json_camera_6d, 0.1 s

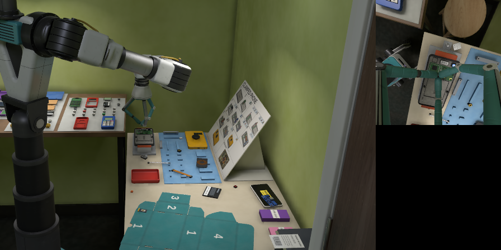R -202 16 2029, -5 92 39, 99 10 -12, 4, tips 0 -8 166, 7 4 167, -8 4 167. Base. Camera 1677, 4 -92 -39
{"arm": {"position": [-0.202, 0.016, 2.029], "rotation": [0.151, -0.382, 0.912, 0.988, 0.102, -0.120], "gripper": 0.004, "thumb": [0.000, -0.008, 0.166], "index": [0.007, 0.004, 0.167], "middle": [-0.008, 0.004, 0.167]}, "base": [0.000, 0.000, 0.000]}

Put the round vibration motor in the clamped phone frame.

{"arm": {"position": [-0.215, 0.024, 2.053], "rotation": [0.159, -0.387, 0.908, 0.986, 0.108, -0.127], "gripper": 0.000, "thumb": [0.000, -0.005, 0.164], "index": [0.005, 0.002, 0.167], "middle": [-0.006, 0.002, 0.166]}, "base": [0.000, 0.000, 0.000]}
